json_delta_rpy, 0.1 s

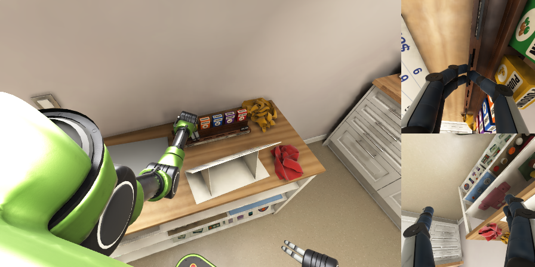R 367 -240 122, 32 17 -93, -1 98 18, 126, tips 0 -75 146, 12 74 147, -12 74 147. L 650 420 89, 14 -17 -98, 68 74 -3, 0, tips 0 9 144, 12 -7 146, -12 -7 146. Base. Head 32 52. Camera 97 41 975, 52 33 -79, 53 -85 0

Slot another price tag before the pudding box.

{}
